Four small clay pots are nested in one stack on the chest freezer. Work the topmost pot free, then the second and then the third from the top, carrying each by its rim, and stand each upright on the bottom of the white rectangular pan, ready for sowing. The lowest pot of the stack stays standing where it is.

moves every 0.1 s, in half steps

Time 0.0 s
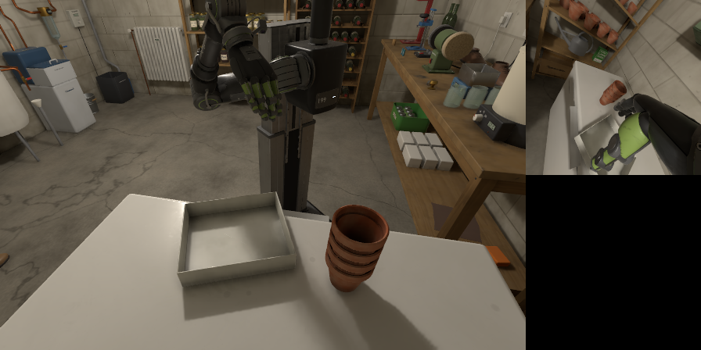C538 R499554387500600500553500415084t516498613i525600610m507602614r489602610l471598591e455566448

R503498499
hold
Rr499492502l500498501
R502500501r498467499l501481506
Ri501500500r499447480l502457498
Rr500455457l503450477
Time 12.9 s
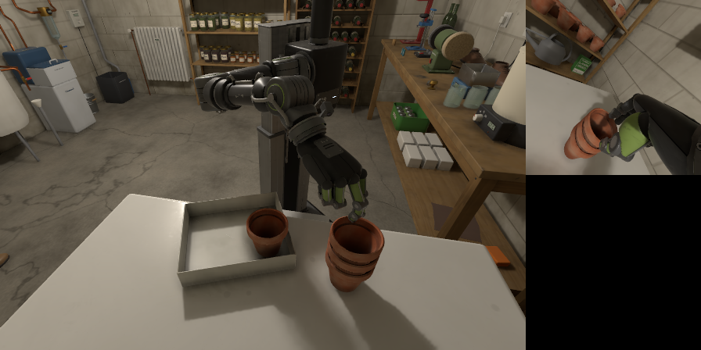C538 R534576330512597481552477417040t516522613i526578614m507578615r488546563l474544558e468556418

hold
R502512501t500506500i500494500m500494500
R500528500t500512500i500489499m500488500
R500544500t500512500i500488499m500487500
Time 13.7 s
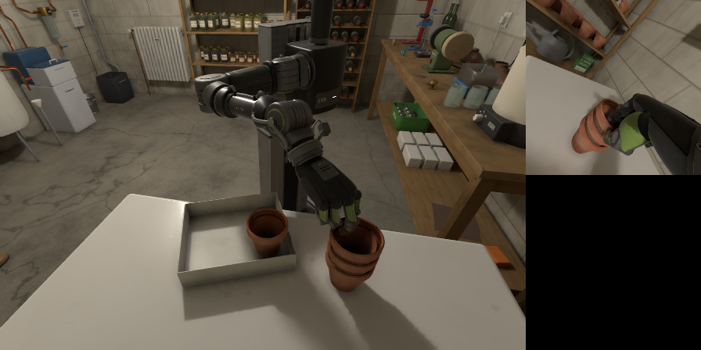C538 R534587329512597481552477417013t517537612i525566613m507565614r488546563l474544558e467557420

R501504503t500498501i500501500m500500501r500500501l500500501
Rt501510497i500495499m499495498r500500499l500501499
Rt503522491i499489498m499490496r500500497l500500498
Rt500499501i501500500m500501500r500500499l500500499
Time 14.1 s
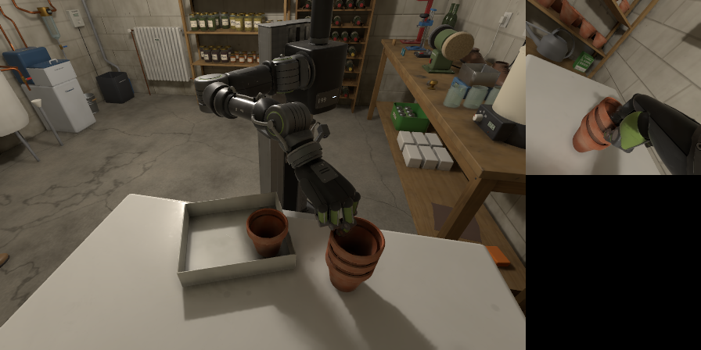C538 R534588330512597481552477417006t517540612i525561612m506562613r488546563l474544557e467557420

Rt500499500i500498499m501500500r500500501l500500501
Rt501510496i499493498m500495498r500500499l500500499
Rt503523488i498487496m499489495r500500498l500500498
Rt504526487i498487496m499488495l501500498
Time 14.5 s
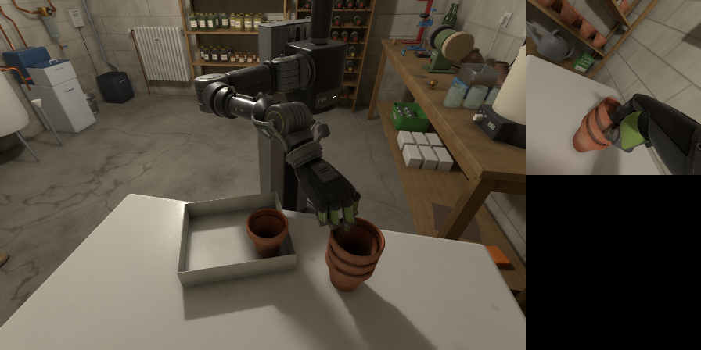C538 R534588330512597481552477417003t516540612i525559612m507560613r488546562l474544556e467557420

Rt504523488m499490496r500500498l501500498
Rt504520491i499490497m500493498r500500498l501500498
Rt504522489r500500498
Rt504523488m499493497r500500498l500500498
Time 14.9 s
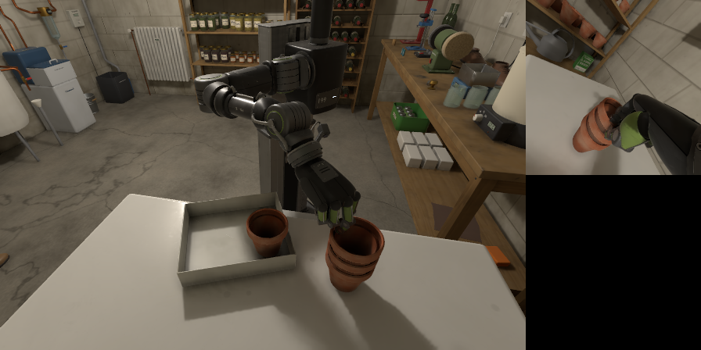C538 R534588330512597481552477417002t516540612i525557612m507558612r488546559l475544554e467557420

Rt504526487i498489496m499492496r500500498
hold
R502494501t505527486i498488496m499490496r500500498l500500499
R502482501
R503462499500500500500
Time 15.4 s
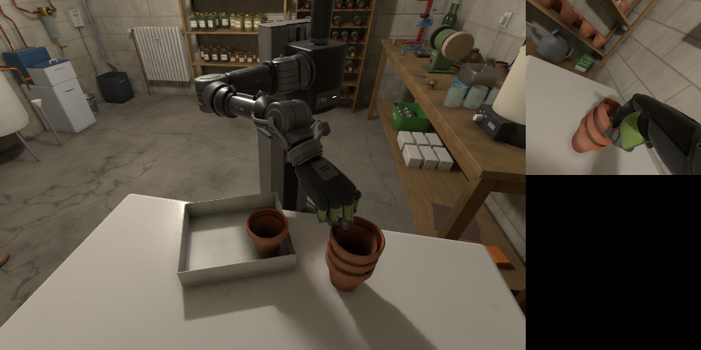C538 R534586329512597481552478417001t515541612i525557612m506559613r488546557l475544552e467557420

R502440501
R493424507
R476416517500498500500
R451428532500494500500
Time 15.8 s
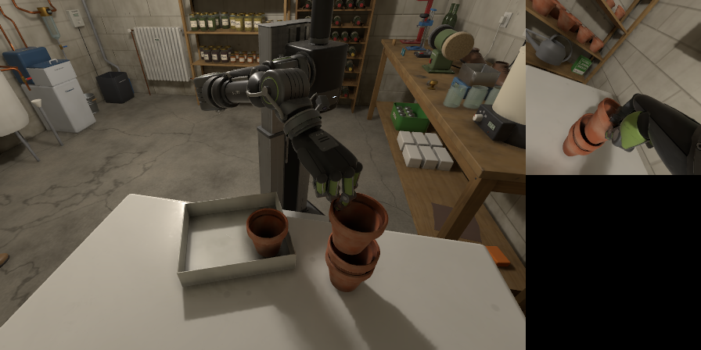C538 R532574331512597481552478418001t515541612i525557611m506559613r488546556l475544552e467556419

R425456546500490500500
R408484556500488500500
R404498558500488500500
R404504558500488500500
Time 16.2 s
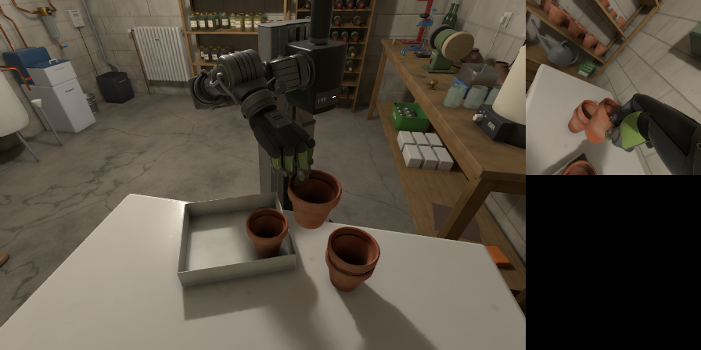C538 R512568342514597482559477422001t515541611i525557611m506558613r488546556l475544552e460560431

R407504558500488500500e474520570
R407506558502488501500
R404506558502488501500
R408506556500488500500
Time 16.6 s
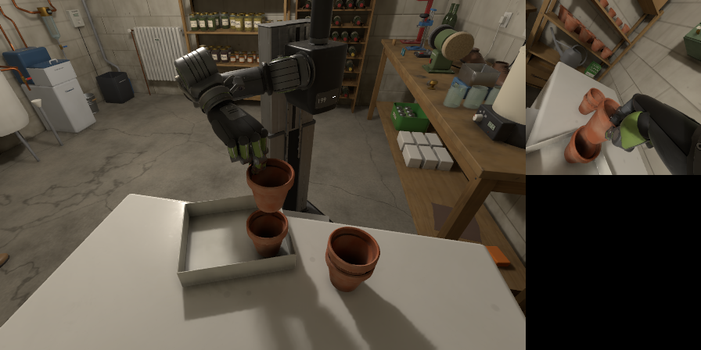C538 R493570354515597483565477427001t515541611i525557611m506559613r488546556l475544552e456564444

R410506554500488500500
R417506550502490501500
R427504542502490501500
R445504535502492501500
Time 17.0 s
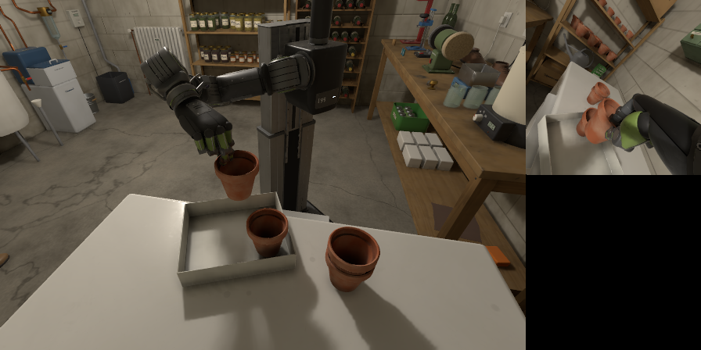C538 R477571363516597484570477432001t515541611i525557611m506559613r488546556l475544552e455568452

R461502525
R477500516500498500500
R491500506
R499500502
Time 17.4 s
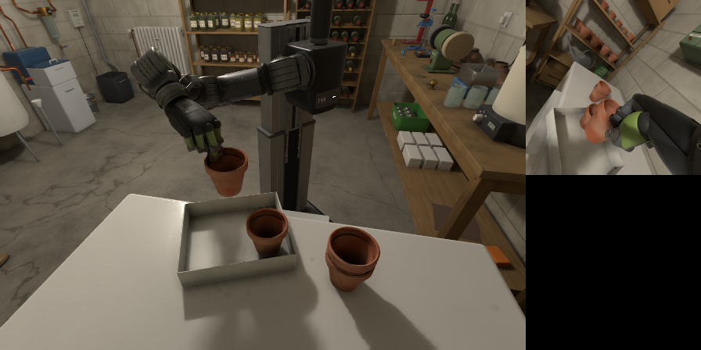C538 R472572366516597484571477433001t515541611i525557611m506559613r488546556l475544552e455569454

hold
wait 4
R503498499
Rt507527486m500489494r500501499l500501499
hold
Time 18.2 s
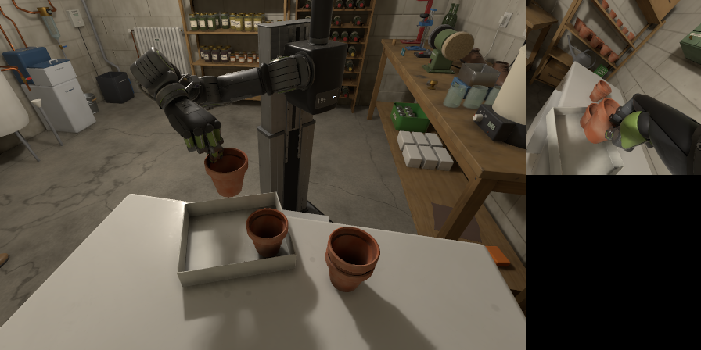C538 R472572366516597484571477433001t516541612i525557611m507558613r488547556l475545552e455569454

R504498501
hold
hold
R503516499
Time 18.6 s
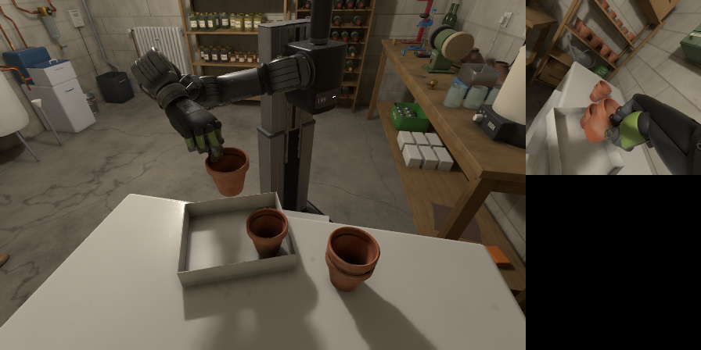C538 R473572366516597484571477433001t516541612i525557611m508558613r488547556l475545551e455569454

R504536498
R502562497
R501578498
R502590501
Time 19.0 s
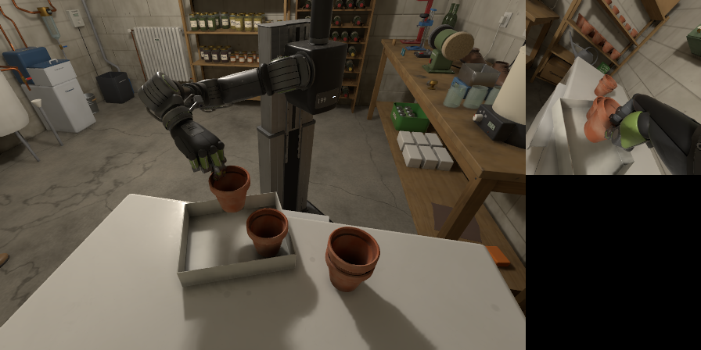C538 R473586365516597484571477433001t516541612i525557611m508558613r488547556l475545551e455571458

R503590502
R503574502
R502552501e505518503
R503532499
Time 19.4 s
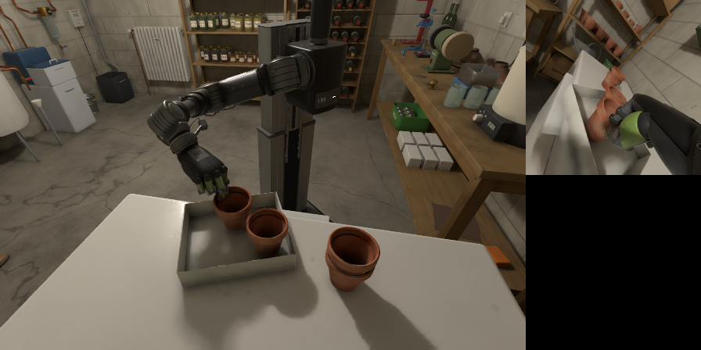C538 R473600365516597484571477433001t516541612i525557611m508558613r488547556l475545551e456575461

R503520499500500500500t504521491i499491497m498492496r500501499l500501500
Rt501507498i500497499m499497499r500501500l500501500
R502502501t500499500i500501500m500501500r500499500l500499500
Rm501502500r500499500l500499500
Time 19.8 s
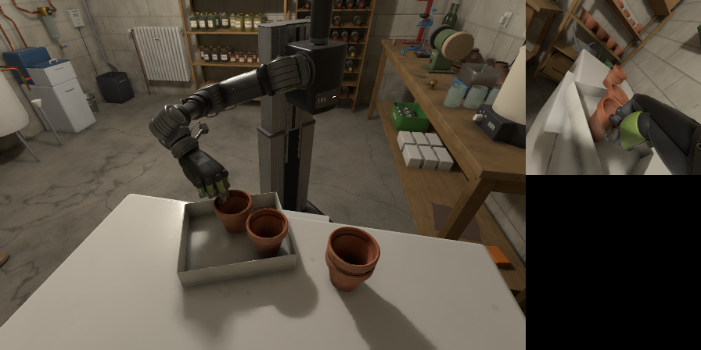C538 R473602365516597484571477433004t516538613i525557611m507559613r488547556l474545551e457576461

Rt501499499i500503501m501503500
Rt501499499i500504501m501503500
Rt501497499i500509502m500506501r500500501l500500501
Rt500496500m500506501r500500503l500500503
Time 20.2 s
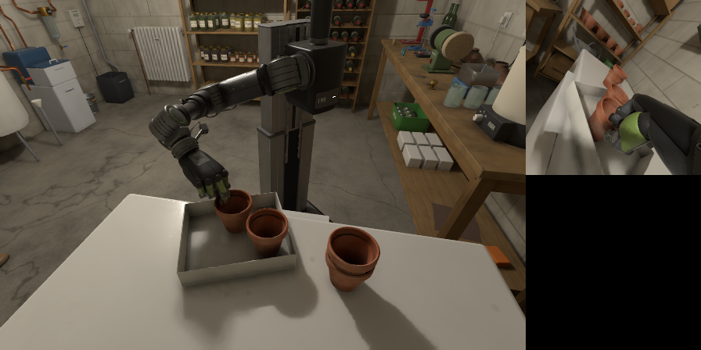C538 R473602365516597484571477433011t516536612i525562613m508563613r488547556l474545551e457576461

Rt500497501m499504501l499501504
Rr500500505l500499504
Rt500500501i501501500l500500503
Rt500500501r500500504l500499503
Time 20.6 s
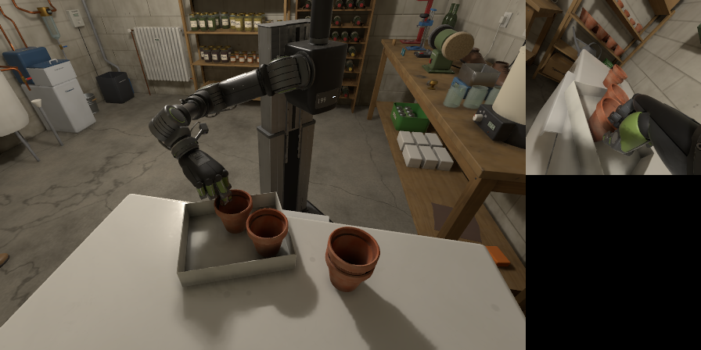C538 R473602365516597484571477433016t516534613i525565613m507566614r488547561l474544556e457576461

Rr500500503
hold
hold
R503482499t500498500i500505501m500502500
R503460499t500492500i500511501m500508500
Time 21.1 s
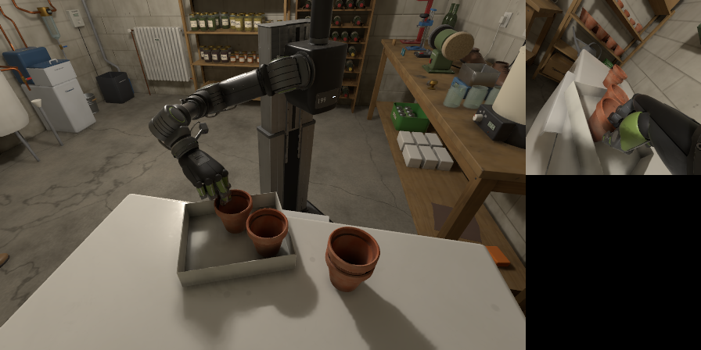C538 R473601365516597484571477433016t516533613i525564613m507567614r488547563l474544558e457576461

R507434497500502500500t500489500i500514501m500512500
R516418494500504500500
R542428478500508500500
R570452461502510501500
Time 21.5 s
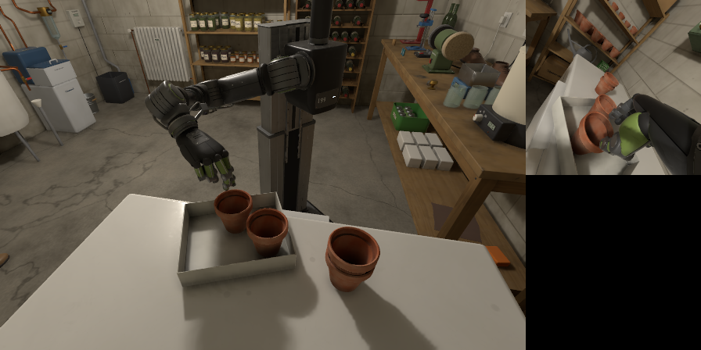C538 R476587363516597484569477431038t516523613i525577614m507578614r488547563l474544558e456572458

R588478449502510501500
R595492446500510500500
R597498447498510499500
R597500447498510499500
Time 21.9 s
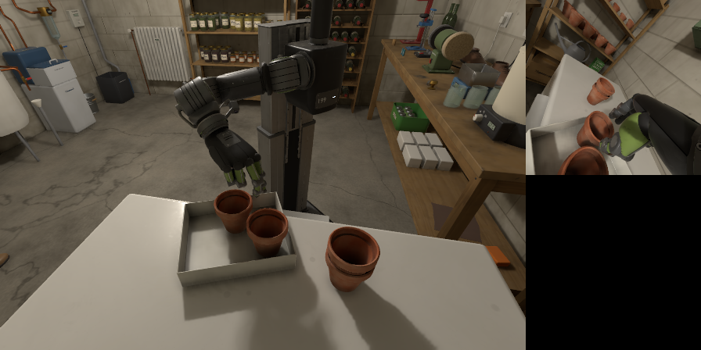C538 R494584353514598484564478426040t516522613i525578614m507578614r488547563l474544558e455567449

R594500448498510499500
R594500448500510500500
R595500446499512502500
R595500446497512501500
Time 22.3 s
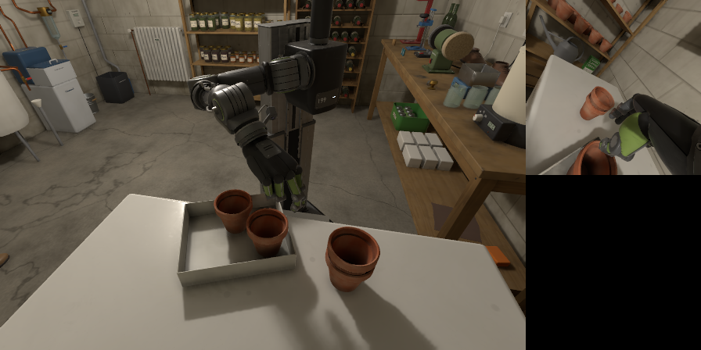C538 R511584343514598483559478422040t516522613i525578614m507578614r488547563l474544558e458562436

R595500446498510499500
R591498448498510499500
R573500460497508501500
R552500473497506501500
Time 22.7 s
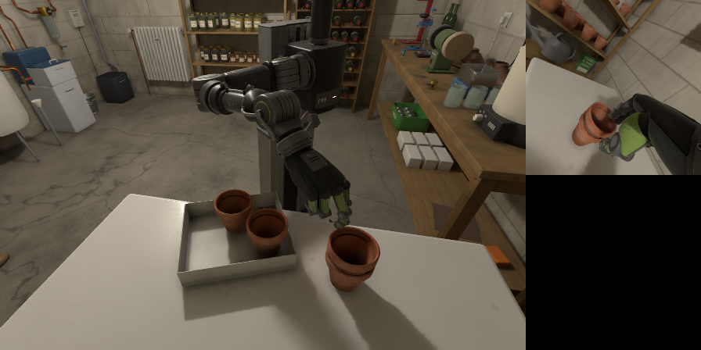C538 R531584331512598482553478418040t516522613i525578614m507578614r488547563l474544558e465557422

R526498486
hold
hold
hold
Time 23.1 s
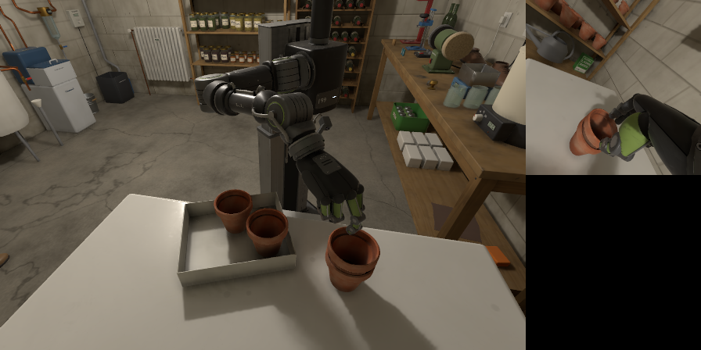C538 R534584329512597481552478418040t516522613i525578614m507578614r488547563l474544558e467557419

hold
R502500501500502500500
hold
R502506501t500506500i500494500m500495500
